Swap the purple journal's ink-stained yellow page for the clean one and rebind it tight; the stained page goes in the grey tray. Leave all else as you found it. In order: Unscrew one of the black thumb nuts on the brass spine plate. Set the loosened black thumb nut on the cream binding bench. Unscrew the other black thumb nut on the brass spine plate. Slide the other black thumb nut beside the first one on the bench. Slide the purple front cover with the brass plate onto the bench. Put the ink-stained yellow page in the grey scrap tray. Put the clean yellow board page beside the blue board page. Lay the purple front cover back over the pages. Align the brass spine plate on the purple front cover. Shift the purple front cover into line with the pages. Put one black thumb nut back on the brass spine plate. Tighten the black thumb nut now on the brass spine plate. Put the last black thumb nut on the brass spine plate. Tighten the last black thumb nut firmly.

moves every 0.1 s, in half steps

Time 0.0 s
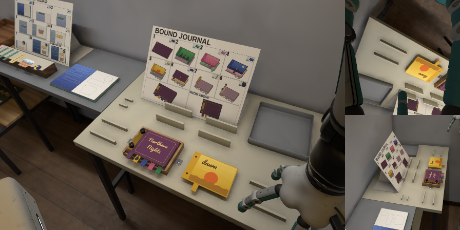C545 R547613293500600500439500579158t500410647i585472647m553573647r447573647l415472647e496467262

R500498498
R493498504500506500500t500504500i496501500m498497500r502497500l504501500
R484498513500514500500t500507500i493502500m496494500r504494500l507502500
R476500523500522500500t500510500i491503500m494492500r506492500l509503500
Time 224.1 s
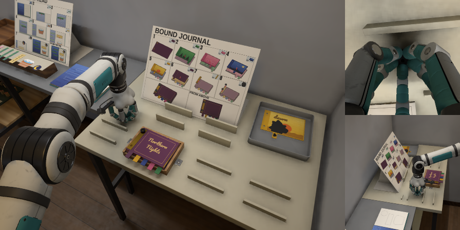C545 R445669416500600501496499600013t500486646i513496646m509512646r491512646l486495646e432589316

hold
R499496496
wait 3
R501492496500490500500
R501486494500478500500
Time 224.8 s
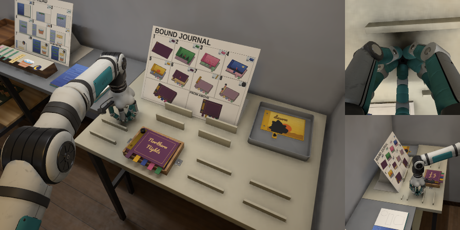C545 R445668416500600501491499600013t500486646i513496646m509512646r491512646l486495646e432588316

R501480494500464500500
R500474492500450500500
R501468485502432498500
R502464479502418498500
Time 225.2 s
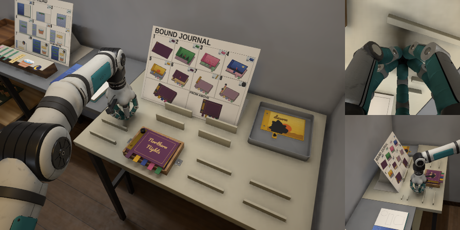C545 R445663414500600501450499587013t500486646i513496646m509512646r491512646l486495646e432584314

R504462471500408500500
R507466462500402500500
R508470456500400500500
R508474449500400498500
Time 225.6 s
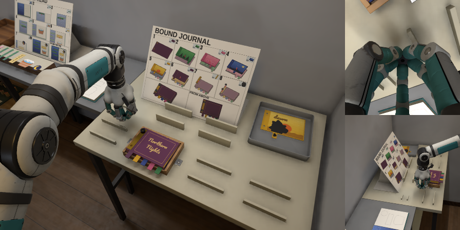C545 R447657406499600501405499532013t500486646i513496646m509512646r491512646l486495646e432570308

R511478443500402498500
R510480437500404498500
R511484431500404500500
R512486426500406500500
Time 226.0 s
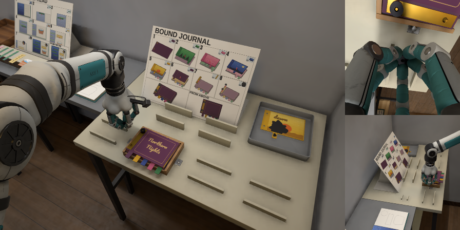C545 R449653393499600501408500461013t500486646i513496646m509512646r491512646l486495646e432556299

R514490426500412498500
R512492428500418498500
R510494439500434500500
R509496451500450500500
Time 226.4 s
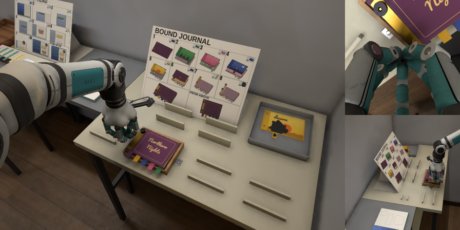C545 R452652379500600501442501418013t500486646i513496646m509512646r491512646l486495646e433546289

R507498464498464500500
R505498473498474500500
hold
R500498492500496500500t500505498i492501496m494494496l507504496
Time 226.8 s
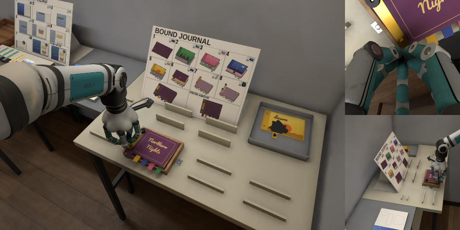C545 R453652375499600501456500410013t500486646i513496646m509512646r491512646l486495646e433543286

R499498496
hold
hold
hold
R504498501
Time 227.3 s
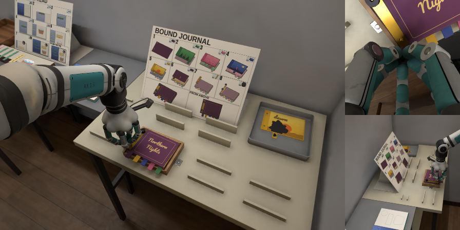C545 R453652375499600501456500410013t500486646i513495646m509512646r491512646l486496646e433543285

R509502504500502498500
R512510508
R512514508500502500500
R509516504500502500500
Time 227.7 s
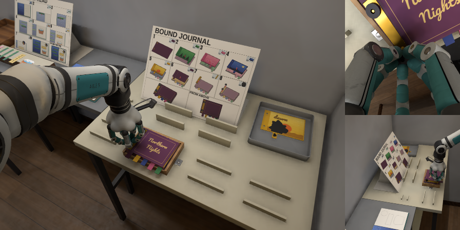C545 R455655377500600500455500411013t500486646i513495646m509512646r491512646l486496646e434545288

R504514501
R500510498
R500508498
R500508498
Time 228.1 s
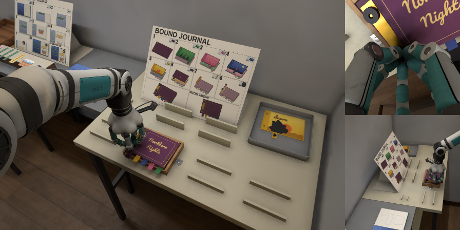C545 R456658377500600500455500411013t500486646i513495646m509512646r491512646l486496646e434546289

R500508498
R499506496i493502496r503493496
R499508496
hold
hold
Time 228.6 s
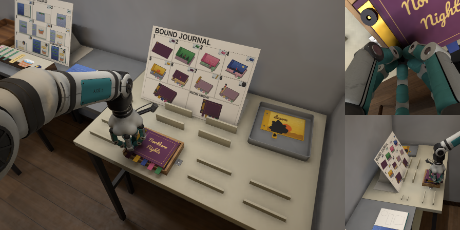C545 R456659377500600500455500411013t500486646i513495646m509512646r491512646l486496646e435547290

R500502498500544500500
R500502498500586500500
R500500498500602500500
R500500498500606500500
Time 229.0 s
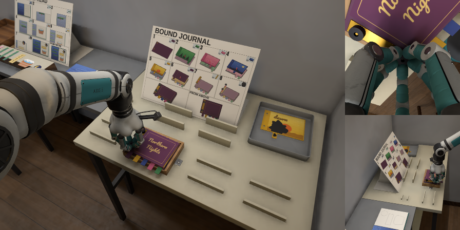C545 R456659377500600500418500443013t500486646i513495646m509513646r491512645l486496646e435547290

R498502498502606500500
R498500498502606500500
R500500498500606500500t500505497l506502497
R500500498500606500500
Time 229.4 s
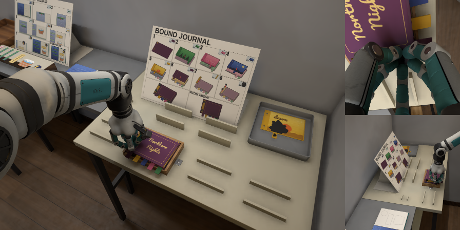C545 R456659377501600500402501518013t500486646i513495646m509512646r491512645l486496646e434547290

R500500498500604500500
R500500498500604500500
R500500500502606500500
R500500500502606500500
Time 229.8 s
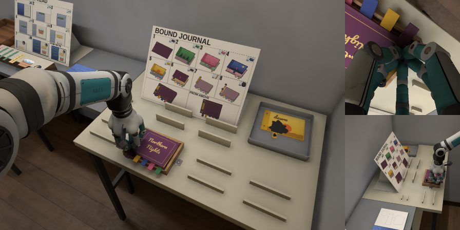C545 R456659377501600500443501582013t500486646i513495646m509512646r491511645l486495646e434547290

R500500498502606502500
R500500498500606502500
R500500500500606500500
R500500500500604500500
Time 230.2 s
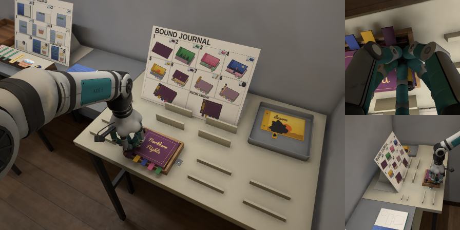C545 R456660377500600500517500598013t500485646i513495646m509512646r491511645l486495646e434547290

R500500498502604500500
R500500498502606500500
R500500498502606500500
R500500498500606500500t500506497i494503497m495494496r504495497l507504496
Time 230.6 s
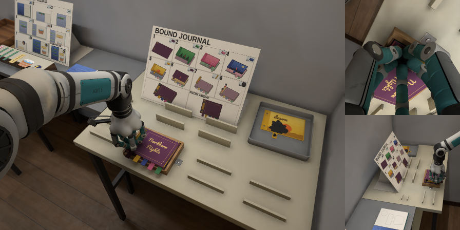C545 R456660377501600500581499558013t500485646i513495645m508512646r491511645l486495646e434547290

R500500498500606500500
R500500498502604500500
R500500498502604500500
R500500498502606500500
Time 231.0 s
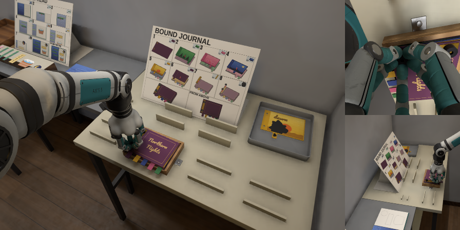C545 R456660377501600500599499484013t500486646i513495646m509512646r491512646l486495646e434547290

R500500498500606500500
R500500498500606500500
R500500498502606500500
R500500498502606500500
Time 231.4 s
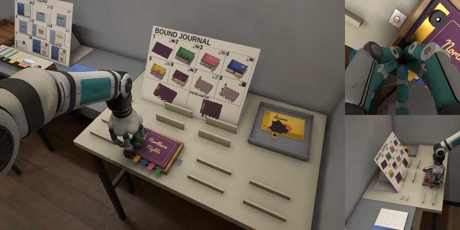C545 R456660377501600500559500419013t500486646i513496646m509512646r491512646l486496646e434547290

R500500498502604500500
R500500498500594500500
R500500498500558500500r503493496
hold
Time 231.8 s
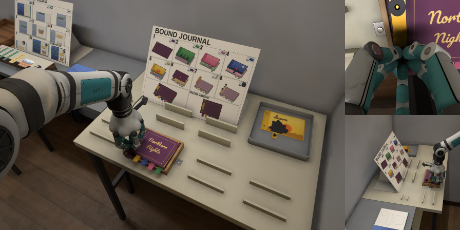C545 R456660377501600500500500400013t500486646i513496646m509512646r491512646l486496646e434547290

R500500498502504500500
hold
hold
R500498498t500504498i495501498m496495497r503495498l505502498
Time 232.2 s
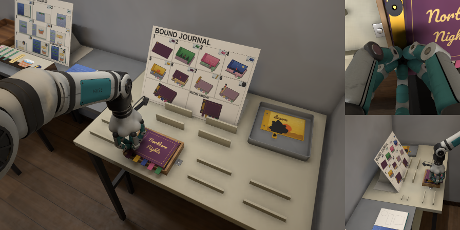C545 R456660377501600500498500400013t500486646i513496646m509512646r491512645l486496646e434547290

R500498498500494500500t500501499i499500499m499499499r501499499l501501499
R500498498500458500500t500499500i501500500m500501500r500501500l499500500
R500498498500420500500
R500498498500400500500t500499500i501499500m501500500r499501500l499500500
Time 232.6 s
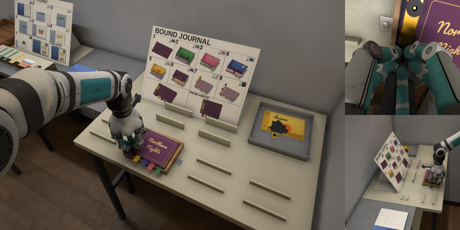C545 R456660377501600500537500407016t500485646i515496646m509514646r490513646l485495646e434547290

R500498498500396500500t500499500m501500500
R499498496500396500500t500496500i503498500m502502500r498503500l497499500
R499498496500396500500t500495500i505498500m503504500r497505500l495498500
R500498498500396500500t500495500r498504500
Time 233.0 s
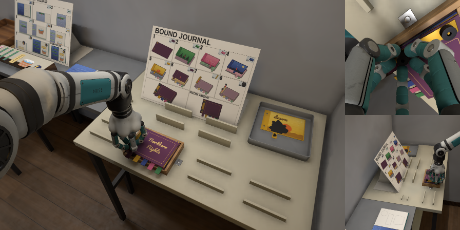C545 R456660377500600500592500461024t500481646i518494646m511516646r488517646l481494646e434547290

R500498498500396500500m502502500r499502500
R500498498500396500500
R502496498500396500500
R502496498500396500500
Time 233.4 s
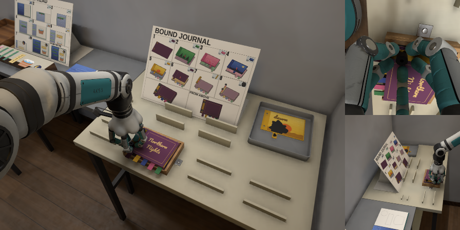C545 R456660377500600500593500537027t500479646i520493646m513517646r487518646l480493646e434547290

R500498498500396500500
R499498496500396500500
R499498496500396498500t500499501i501500501r500500501
R500498498500398498500
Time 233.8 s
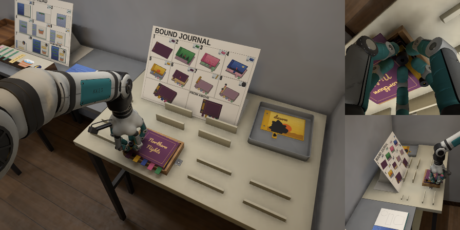C545 R456660377501600500540499592028t500478647i521493646m513517646r487518647l480493646e434547290

R498498498500398500500
R500498498498396500500
R502496498500396500500
R500498498500396500500
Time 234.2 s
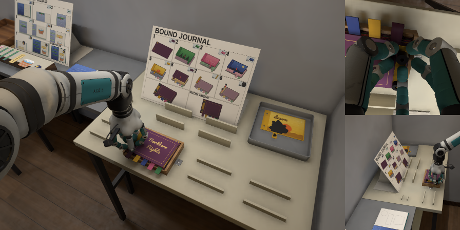C545 R456660377500600500465500594028t500478647i521493647m513517646r487518647l480493646e435547290

R499498496500396500500
R499498496500396500500
R499496496500396500500
R500498498500396498500
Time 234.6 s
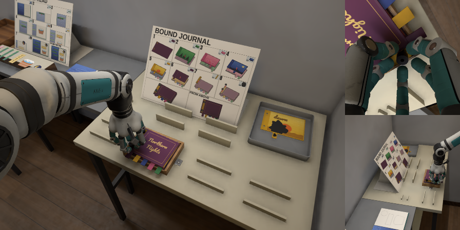C545 R456660377500600500409500541028t500478647i521493647m513517646r487518647l480493646e435547290

R500498498500396498500
R500498498500396500500t500502500i499500500r501499500
R500496498500396500500t500505500i495501500m498497501r503496500l503501501
R499498496500396500500t500506500i495502500m496494501r503495500l507502501
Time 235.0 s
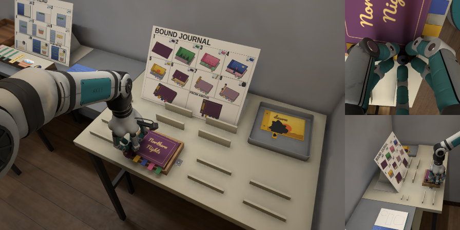C545 R456660377501600500406501465023t500481647i519494647m512516647r488516647l480494647e434547290

R499498496500396500500t500506500i494502500m497496500r504495500l505501500
R500498498500396500500t500506499i494502499m496495499r504495499l506502499
R500500498500406500500t500502498i497501498m497496497r502498498l503501498
R500500498500442500500t500504497i494502496m495493496r504495496l507503496
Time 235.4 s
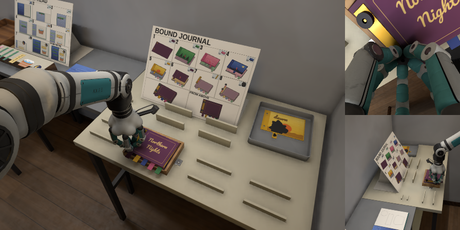C545 R456660377500600500451500413015t500485646i515496647m509513647r491512646l486495647e434547290

R500498498500490500500t500506497i491502495m495491495r505493495l509503495
R500498498500544500500
R500498498502584500500t500503498i495501497m497494496r503496497l505502497
R500498498502602500500
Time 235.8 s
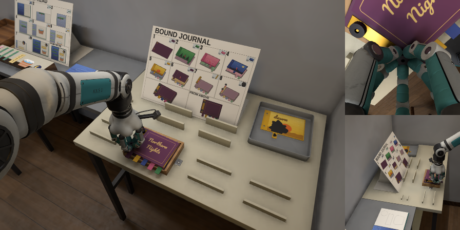C545 R456660377501600500422501438013t500485646i514495646m509512646r492512646l487496646e434547290

R500498498500604500500t500504497i494502496m495494496r503495497l506502497
R500496498500604500500t500505497i493503496m495493496l507502496
R499496496502604500500i492503496m494493496r503494497
R499496496502604500500
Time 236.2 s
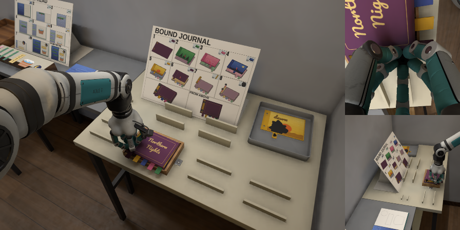C545 R456660377501600500401501511013t500485646i514495646m509512646r492511646l487495646e434547290

R500496498500604500500
R500498498500604500500
R500498498502604500500
R500496498502604500500
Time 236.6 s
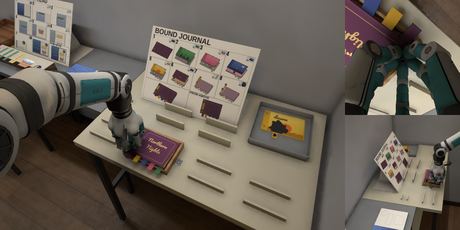C545 R456660377501600500437500578013t500485646i514495646m508512646r492511646l487495646e434547290

R500496498500604502500
R500496498500604502500
R500496498500604500500
R500496498500604500500
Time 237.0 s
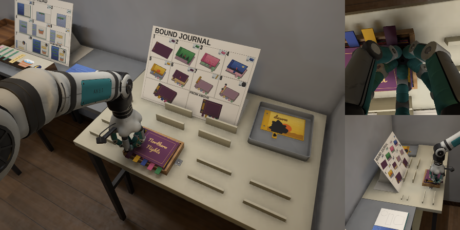C545 R456660377500600500510500600013t500485646i514495646m508512646r492511646l487495646e434547290

R500496498502604500500
R500496498502604500500
R498496498500604500500
R498496498500604500500
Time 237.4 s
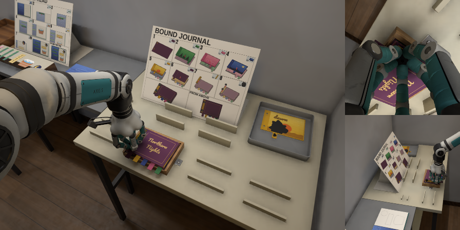C545 R456660377500600500577500564013t500485646i514495646m508512646r492511646l486495646e434547290

R500496498502604500500
R500496498502604500500i494503497m496493496l509502496
R500496498500604500500
R498498498500604500500
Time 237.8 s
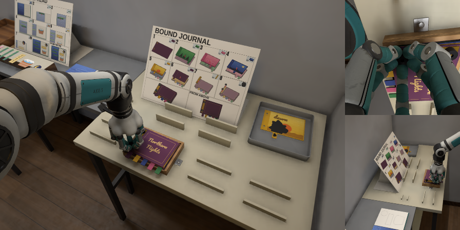C545 R456660377501600500600499491013t500485646i514495646m508512646r492511646l487495646e434547290

R498498498502604500500
R500496498502604500500
R500496498502604500500
R500498500502604500500
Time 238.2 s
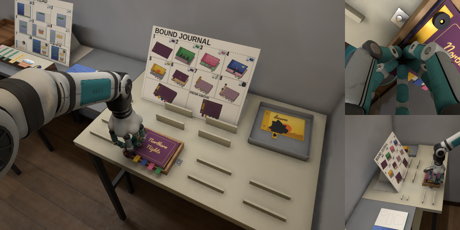C545 R456660377501600500565500424013t500485646i514495646m508512647r492511646l487495646e434547290

R500496498502604500500
R500496498500604502500t500505498i493502496m495492495r503494496l508502495
R500498498500592502500
R500498498500552500500
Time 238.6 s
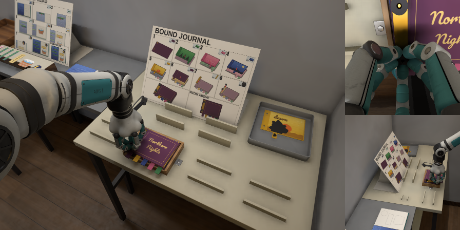C545 R456660377500600500501500400013t500485646i514495646m508512647r492511646l487495646e435547290

R500496498500516498500
Rt500503499i495502497m497494496r501496498l506502497
R500496498502500500500
hold
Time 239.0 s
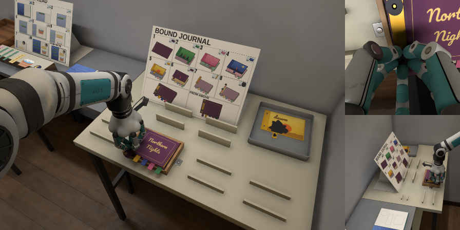C545 R456660377501600500498500400014t500485646i514495646m509512646r492512646l487495646e434547290

Rr501496498l506501497
Rt500502499i497501498m498496498r501498499l504501498
R500496498500502500500t500501500i499500500m499499500r500499500l501500500
R500496498500490500500t500499500i501500500m500501500r500501500l499500500
R500496498500450500500
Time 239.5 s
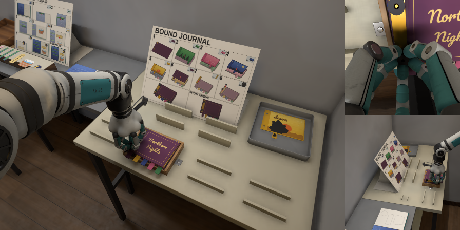C545 R456660377501600500506500400016t500484647i516495646m509514647r491513646l486495646e434547290

R500496498500412500500t500499499m501500499r499501499l499500499
R500496498500398500500t500498500i501499500m501500500
R500498498500396500500t500496500i504498500m503503500r498503500l496499500
R500498498500396500500t500495500i505498500r497505500l495498500
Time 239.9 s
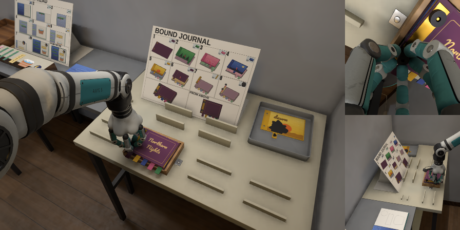C545 R455660377500600500573500431021t500481646i518494646m511515647r489515646l484494646e434547290

R499498496500396500500t500496500m502503500l495498501
R501498496500396500500r498502501l497499501
R502498498500396500500m501501500
R500498498500396500500
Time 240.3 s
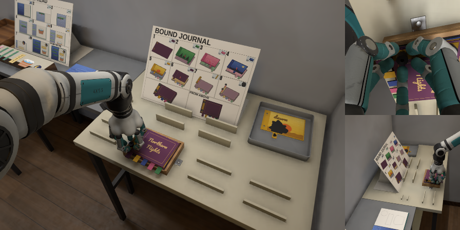C545 R456660377500600500600500502028t500478646i521493646m513517647r487518647l480493647e434547290

R500498498500396500500l499500500
R499498496500396498500
R499498496500396498500
R500496498500396500500
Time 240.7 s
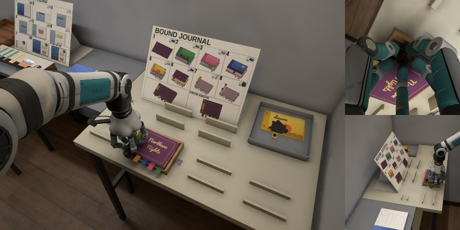C545 R455660377501600500569499572028t500478646i521493646m513518647r487518647l479493647e434547290

R500496498498396500500
R500498498498396500500
R500498498500396500500
R500498498500398500500
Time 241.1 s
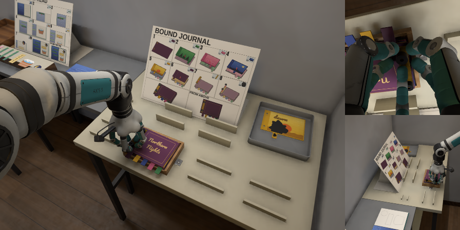C545 R456660377500600500499500600028t500478646i521493646m513518647r487518647l479493647e434547290

R499498496500398500500
R499498496500396500500
R500496498500396500500
R500496498500396500500
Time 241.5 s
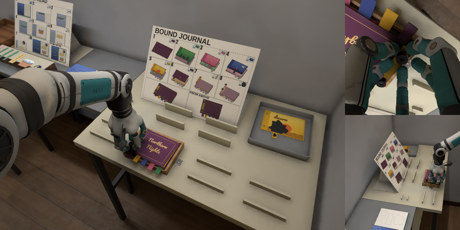C545 R456659377500600500429500570028t500478646i521493646m513518647r487518647l479493647e434547290

R500498498500396500500
R500498498500396500500
R500498498500396500500
R499498496500396500500t500501500m499499500r501499500l501501500
